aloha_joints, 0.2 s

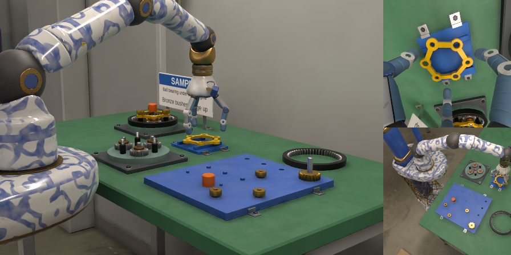R joints -8 60 11 54 -10 68 -112, 661 140 884, -1 -1 -100, -65 76 0, 103, tips 0 -60 147, 52 29 147, -51 30 147. Torso joints 528. Base. Camera -350 -1003 1223, 63 74 -22, 76 -65 0
[-0.146, 1.039, 0.188, 0.943, -0.179, 1.182, -1.963, 0.73, 0.000, -0.060, 0.147, 0.052, 0.029, 0.147, -0.051, 0.030, 0.147, 0.528, 0.000, 0.000, 0.000]

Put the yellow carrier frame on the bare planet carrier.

[-0.144, 1.062, 0.196, 0.919, -0.189, 1.173, -2.003, 0.73, 0.000, -0.060, 0.147, 0.052, 0.030, 0.147, -0.051, 0.030, 0.147, 0.528, 0.000, 0.000, 0.000]
